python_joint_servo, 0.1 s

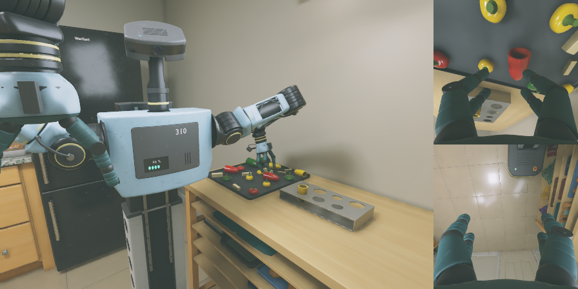R joints -12 133 39 106 -43 95 128, 381 -250 1219, 0 0 -100, 0 100 0, 112, tips 19 -66 131, 19 66 131, -19 66 131, -19 -66 131. L joints 141 62 66 107 83 79 -61, -66 587 945, 31 10 -95, -38 93 -2, 53, tips 19 35 131, 19 -35 131, -19 -35 131, -19 35 131. Torso joints 712. Base. Camera 717 -216 1330, -82 52 -23, 54 84 -1
right.servo_j([-0.203, 2.330, 0.676, 1.856, -0.749, 1.656, 2.239])
right.gripper.move(0.112)
right.move_thumb(0.019, -0.066, 0.131)
right.move_index(0.019, 0.066, 0.131)
right.move_middle(-0.019, 0.066, 0.131)
right.move_ring(-0.019, -0.066, 0.131)
left.servo_j([2.466, 1.076, 1.160, 1.875, 1.456, 1.373, -1.064])
left.gripper.move(0.053)
left.move_thumb(0.019, 0.035, 0.131)
left.move_index(0.019, -0.035, 0.131)
left.move_middle(-0.019, -0.035, 0.131)
left.move_ring(-0.019, 0.035, 0.131)
torso.move(0.712)
base.move(0.000, 0.000, 0.000)

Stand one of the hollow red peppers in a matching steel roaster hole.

right.servo_j([-0.203, 2.331, 0.676, 1.857, -0.749, 1.655, 2.240])
left.servo_j([2.483, 1.198, 1.081, 1.783, 1.511, 1.414, -1.043])
left.gripper.move(0.054)
left.move_index(0.019, -0.035, 0.130)
left.move_ring(-0.019, 0.036, 0.131)
